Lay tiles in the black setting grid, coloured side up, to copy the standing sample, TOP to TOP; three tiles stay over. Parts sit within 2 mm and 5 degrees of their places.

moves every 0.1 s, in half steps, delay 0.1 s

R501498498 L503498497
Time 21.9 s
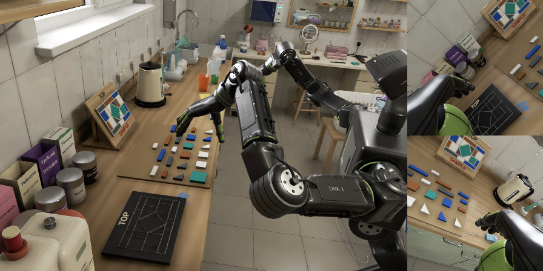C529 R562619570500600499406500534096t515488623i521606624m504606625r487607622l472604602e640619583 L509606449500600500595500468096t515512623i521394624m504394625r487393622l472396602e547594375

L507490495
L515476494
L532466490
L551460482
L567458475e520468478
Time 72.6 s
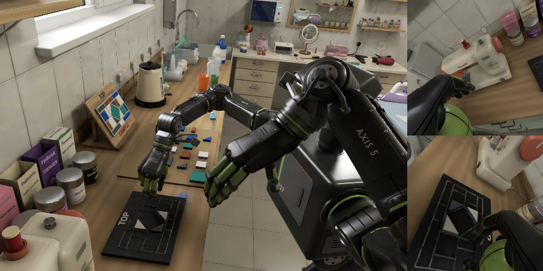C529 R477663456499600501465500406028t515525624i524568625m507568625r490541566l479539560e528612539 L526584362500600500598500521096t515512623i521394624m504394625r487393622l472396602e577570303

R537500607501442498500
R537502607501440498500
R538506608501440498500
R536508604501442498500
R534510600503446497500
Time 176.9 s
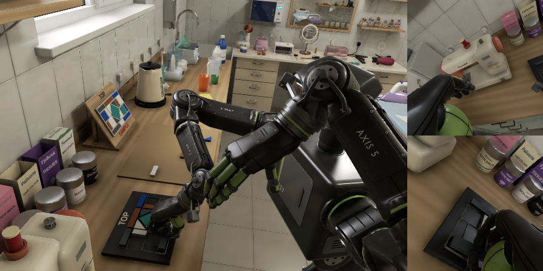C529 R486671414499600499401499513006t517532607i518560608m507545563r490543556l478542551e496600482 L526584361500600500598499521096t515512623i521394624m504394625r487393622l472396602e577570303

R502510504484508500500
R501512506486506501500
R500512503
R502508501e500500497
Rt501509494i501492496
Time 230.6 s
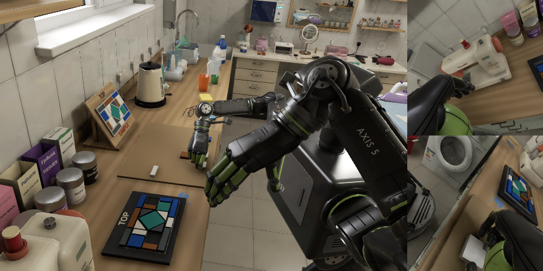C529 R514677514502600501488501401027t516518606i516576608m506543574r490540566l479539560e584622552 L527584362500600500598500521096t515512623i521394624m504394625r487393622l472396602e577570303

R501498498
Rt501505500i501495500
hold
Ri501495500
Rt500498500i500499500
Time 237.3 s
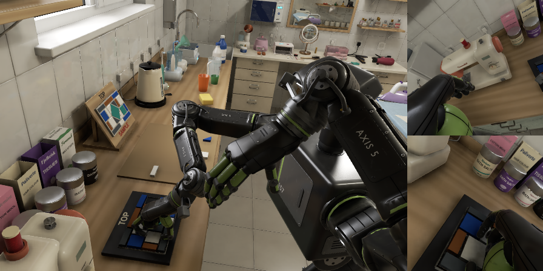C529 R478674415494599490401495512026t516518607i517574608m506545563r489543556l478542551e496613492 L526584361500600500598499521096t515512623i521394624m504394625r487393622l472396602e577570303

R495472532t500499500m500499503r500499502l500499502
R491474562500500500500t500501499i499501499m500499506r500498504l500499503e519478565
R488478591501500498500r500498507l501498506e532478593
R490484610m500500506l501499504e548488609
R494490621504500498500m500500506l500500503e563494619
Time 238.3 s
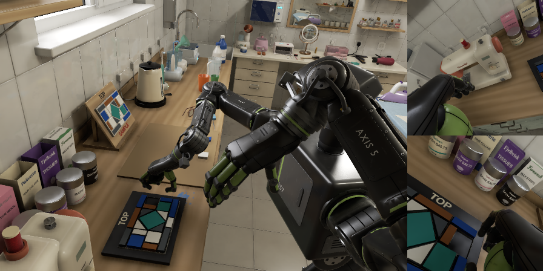C529 R477667462496600493401497512028t516517606i516577607m506544574r490541565l478540558e524609536 L526584361500600500598499521096t515512623i521394624m504394625r487393622l472396602e577570303

R534500620504502498500
R541500618504500498500
R545500616504500498500l500499501
R552502614504500498500e653532518
R560506610504500498500
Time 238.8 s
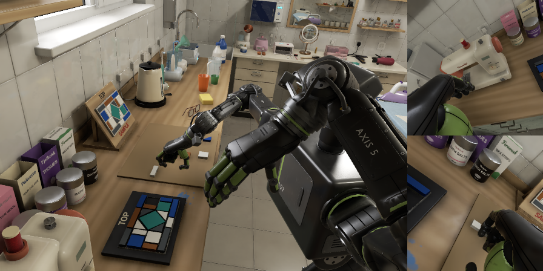C529 R487668496499600496401499513028t516517606i516577607m506544574r490540566l479539559e563615553 L526584362500600500598499521096t515512623i521394624m504394625r487393622l472396602e577570303

R565508604504502498500
R567510598504502498500
R567512588504500498500e620506466
R560514572504500498500e597502466
R551514554504500498500e572500468
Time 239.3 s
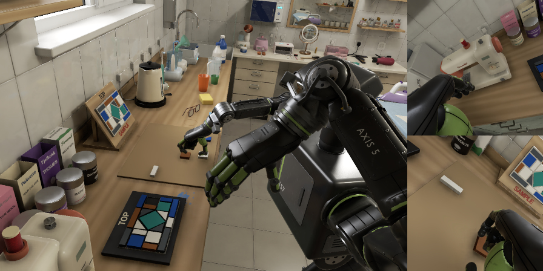C529 R506670524501600499401501513028t516517606i516577607m506544574r490540566l478539560e601620548 L527584362500600500598500521096t515512623i521394624m504394625r487393622l472396602e577570303

R538516536
R522516520
R509510508
R502502501
hold
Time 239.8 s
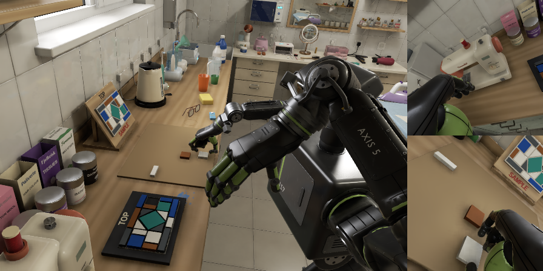C529 R516675533502600500401502513028t516517606i516577607m506544574r490540566l478539560e614620543 L527584362500600500598500521096t515512623i521394624m504394625r487393622l472396602e577570303

hold
hold
hold
R498498496
R497498495
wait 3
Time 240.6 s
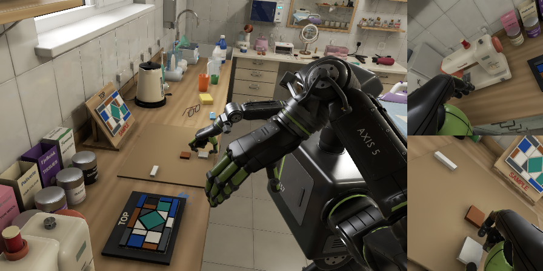C529 R515674533502600500401502513028t516517606i516577607m506544574r490540566l478539560e613620543 L527584362500600500598500521096t515512623i521394624m504394625r487393622l472396602e577570303

R498510499502502501500
R498522499
hold
R498504499
hold
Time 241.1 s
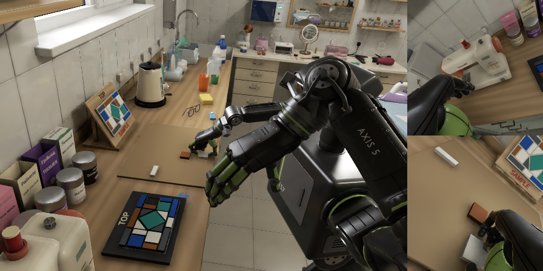C529 R515678533502600501401501514028t516517606i516577607m506544574r490540566l478539560e613620543 L527584362500600500598500521096t515512623i521394624m504394625r487393622l472396602e577570303

R498498499
Rt501505500i501495500
hold
Ri501495500
Rt500502500i500495500
Rt500499500i500499500
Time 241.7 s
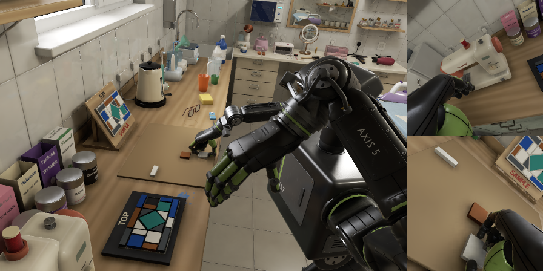C529 R515678533501600501401501514022t517521607i517572608m506544574r490540566l478539560e613620543 L527584362500600500598500521096t515512623i521394624m504394625r487393622l472396602e577570303

Rt500501499i500497499m500500498r500501498l501501498
Rt500502499m500500497r500500497
Rt500504499i500496499m500500497l501500497
Rt500504499i501495499m500500497r500500497l500500498
Rt500505499i501494499m500500497l500500498
Rm500500497r500501498l500501498
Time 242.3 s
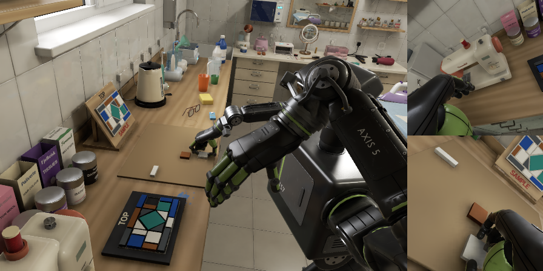C529 R515678533501600501401501514021t517521606i517571607m506544570r490540562l479539556e613620543 L527584362500600500598500521096t515512623i521394624m504394625r487393622l472396602e577570303

Rt500506498i501493498m500500497r500501498l500501498
hold
R498498499t500508498i501491497m500501498r500501497l500501498
R495490496
R490480490t501509497i502490496m500501498r500501498l500501498
R478474477e471506513
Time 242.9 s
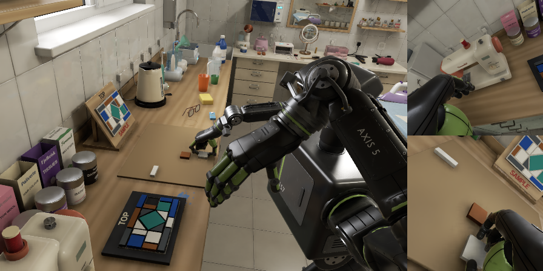C529 R515677533502600501401501514022t516521607i517571608m506545566r490541559l478541553e613620543 L527584362500600500598500521096t515512623i521394624m504394625r487393622l472396602e577570303

R466472462m500500498r500501498l500500498
R455472448
R446474436
R441478426499498502500
R442482419e387494524
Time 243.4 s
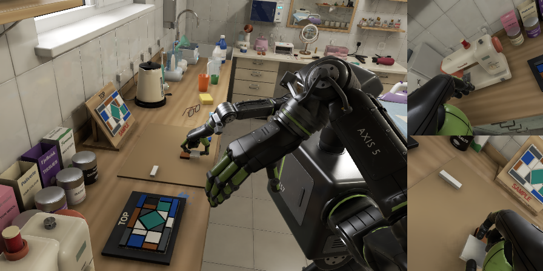C529 R505670522501600501401501514022t517521607i517571608m506545563r490542556l478541551e598620549 L527584362500600500598500521096t515512623i521394624m504394625r487393622l472396602e577570303

R444486416e378492517
R447490416
R451492414
R453494412500500503500
R455496409
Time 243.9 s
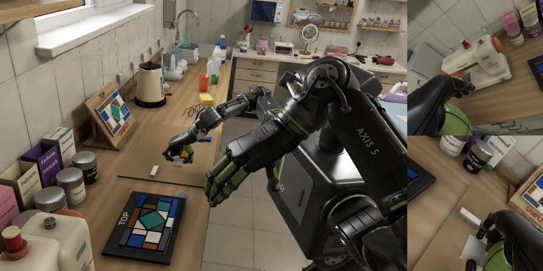C529 R489667499500600501401500513022t517521607i517571608m506545563r490542556l478541551e565616553 L527584362500600500598500521096t515512623i521394624m504394625r487393622l472396602e577570303

R459498408499498502500
R464500408
R466502408e392476443
R470504411
R474506415500500503500
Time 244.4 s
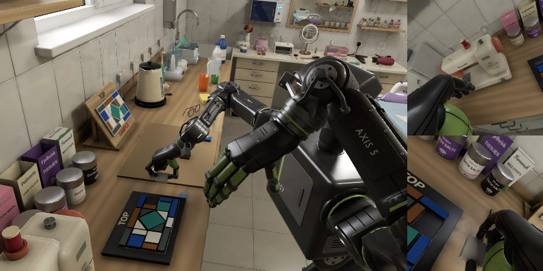C529 R477667474498600500401498513022t517521607i517571608m506545563r490542556l478541551e532610542 L526584362500600500598500521096t515512623i521394624m504394625r487393622l472396602e577570303

R482510426
R488512441
R495514462
R498514477
R500508490
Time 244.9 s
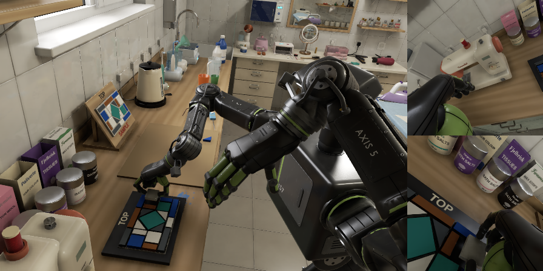C529 R471670456497600501401497513022t517521607i517571608m506545563r490542556l478541551e514609527 L526584361501600500598499521096t515512623i521394624m504394625r487393622l472396602e577570303

hold
R502498501
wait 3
R503496503
R505496504
hold
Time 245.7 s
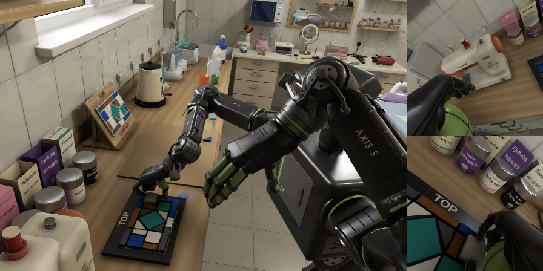C529 R471672455497600501401497512022t517521607i517571608m506545563r490542556l478541551e513610526 L526584361500600500598499521096t515512623i521394624m504394625r487393622l472396602e577570303

R503498500
hold
hold
R504502501489498501500
R504508501480496502500
R505512504486498501500
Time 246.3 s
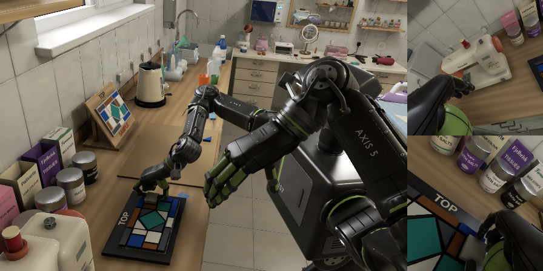C529 R472672454496600497401497512022t517521607i517571608m506545563r490542556l478541551e515610527 L526584361501600500598499521096t515512623i521394624m504394625r487393622l472396602e577570303

R502510504494500501500
R500506500
hold
hold
R503498500
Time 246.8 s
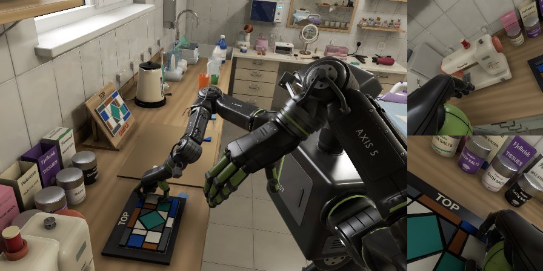C529 R472675455496599491401497511022t517521607i517571608m506545563r490542556l478541551e517612530 L526584361500600500598499521096t515512623i521394624m504394625r487393622l472396602e577570303

hold
hold
Rt499505499i500495499
Rt499500500i500499500
Rt500498500i500502500
Rt499496500i500504500
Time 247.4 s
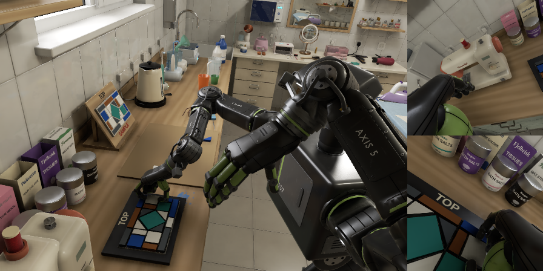C529 R472675455496599491401497511022t517521607i517571608m506545563r490542556l478541551e517612530 L526584361500600500598499521096t515512623i521394624m504394625r487393622l472396602e577570303

hold
Ri500502500
R502494501t500499500
R502484501
R503482500t501501500m500499503r500499502l500499501
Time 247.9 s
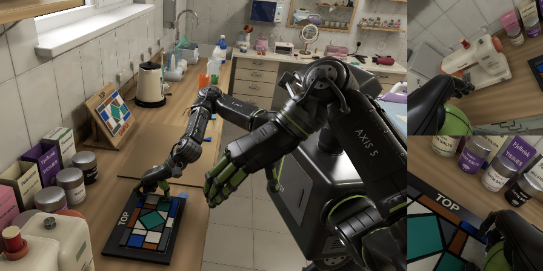C529 R472674455496599491401497511028t516517607i517575608m506545563r490542556l478541551e517612530 L526584361500600500598499521096t515512623i521394624m504394625r487393622l472396602e577570303

Rt500501500i499500500m500500506r500497503l500499503
Rm500500506r500498506l501497504
Rm500500506l501499505
Rm500499505r500500503
R502492501t499493507i499511510r500500502
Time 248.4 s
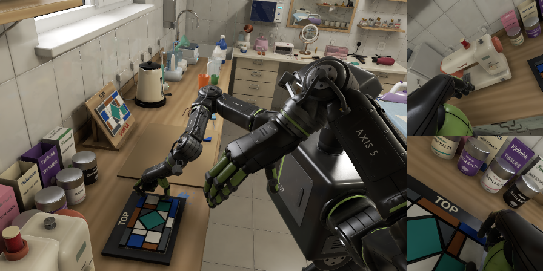C529 R472672455496599491401497511026t516518607i516575608m506544571r490540562l478539556e517612530 L526584361500600500598499521096t515512623i521394624m504394625r487393622l472396602e577570303

R502482501t499489514i499515516m500500502r500500502l500500502
R506468499500498500500t499488515r500500502e503480500
R512454494503492500500r500500502l500500502
R524440489503484500500t500497503r500500502
R535430485504478498500l501500501
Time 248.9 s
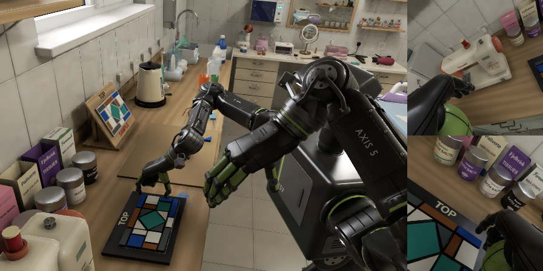C529 R473665454497600492400497507047t515505623i515590624m506544574r490540565l478539559e518608531 L526584361501600500598499521096t515512623i521394624m504394625r487393622l472396602e577570303

R544426484507472498500
R546426481508468499500
R546430481507468501500
R546436481506470499500e508466499
R542444483506474499500
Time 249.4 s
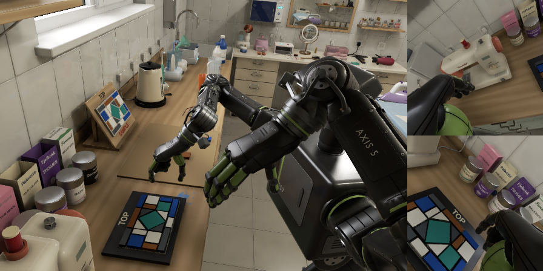C529 R485645449499600497402499480047t515505623i515590624m506544574r490540566l479539560e521601532 L526584361501600500598499521096t515512623i521394624m504394625r487393622l472396602e577570303

R535452485506478499500
R527464489504482498500
R519474492503488500500
R511484496502492501500
hold
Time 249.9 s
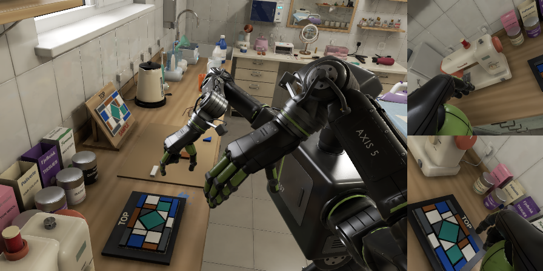C529 R493635446500600501407500463047t515505623i515590624m506544574r490540566l479539560e522594531 L526584361500600500598499521096t515512623i521394624m504394625r487393622l472396602e577570303

hold
hold
hold
hold
hold
